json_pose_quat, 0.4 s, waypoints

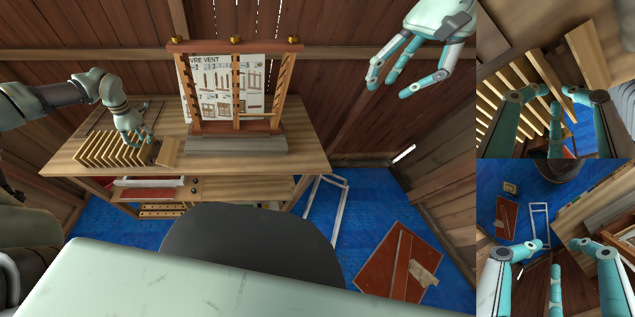R 486 -258 385, 0 -1 -100, 82 58 -1, 49, tips 0 -33 147, 28 16 147, -28 16 147. L 484 475 83, 0 0 -100, 20 -98 0, 25, tips 0 21 147, 18 -11 147, -18 -10 147. Base. Camera 99 13 561, 60 10 -80, 16 -99 0
{"right": {"position": [0.486, -0.258, 0.385], "rotation": [0.000, 0.459, 0.888, -0.004], "gripper": 0.049, "thumb": [0.000, -0.033, 0.147], "index": [0.028, 0.016, 0.147], "middle": [-0.028, 0.016, 0.147]}, "left": {"position": [0.484, 0.475, 0.083], "rotation": [0.002, -0.995, -0.098, 0.000], "gripper": 0.025, "thumb": [0.000, 0.021, 0.147], "index": [0.018, -0.011, 0.147], "middle": [-0.018, -0.010, 0.147]}, "base": [0.000, 0.000, 0.000]}

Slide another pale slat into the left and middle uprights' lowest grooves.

{"right": {"position": [0.486, -0.259, 0.385], "thumb": [0.000, -0.034, 0.146], "index": [0.029, 0.015, 0.147], "middle": [-0.028, 0.015, 0.147]}, "left": {"position": [0.484, 0.475, 0.075], "rotation": [-0.002, -0.996, -0.094, -0.001], "index": [0.017, -0.011, 0.147]}, "base": [0.000, 0.000, -0.001]}
